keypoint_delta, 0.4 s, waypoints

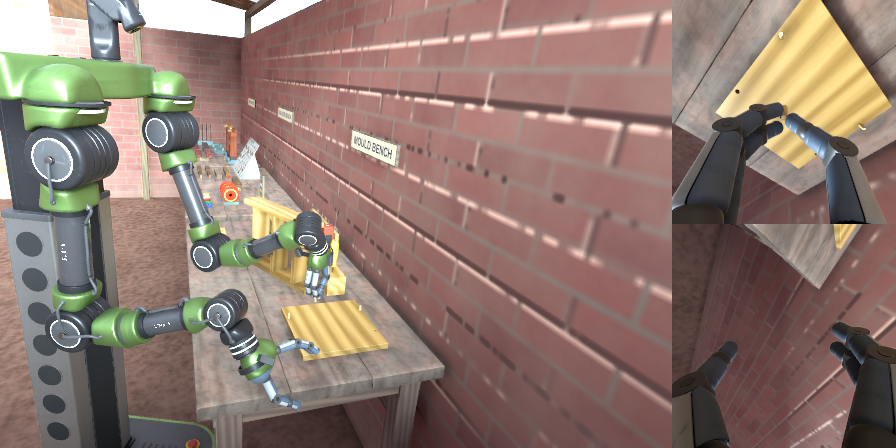R -22 631 800, 83 50 25, 21 -70 68, 104, tips 0 -61 145, 12 60 147, -12 60 147. L -7 608 1161, 0 100 1, 53 -1 85, 1, tips 0 10 145, 12 -9 147, -12 -7 147. Base. Camera 745, 3 31 95, 100 -8 0

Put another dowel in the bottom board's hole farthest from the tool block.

R501500500499504498500497504t500501501i500500500m500500500 L467560422500500493501500503t500499500i500502500m500499500 B500500500
